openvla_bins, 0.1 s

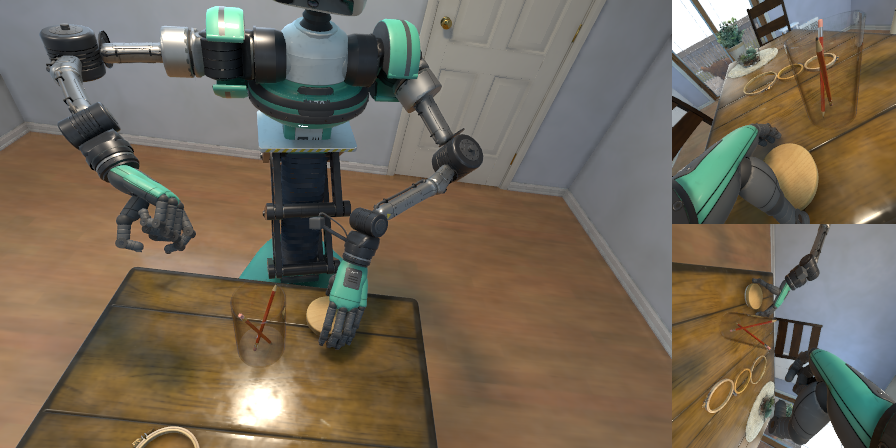R -284 48 557, -1 98 -18, 98 5 20, 17, tips 17 24 106, 17 69 108, 7 44 74, -10 40 66, -22 39 59. L -19 196 776, -33 69 64, 6 -66 75, 96, tips 15 13 121, 21 -112 120, 4 -113 120, -13 -115 116, -28 -113 96. Camera 688, 11 -74 -67

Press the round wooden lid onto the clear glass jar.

128 128 128 128 128 128 46 128 128 128 128 128 128 128 128 128 128 128 128 128 128 128 128 128 128 128 128 128 255 128 128 128 128 128 128 128 128 128 128 128 128 128 128 128
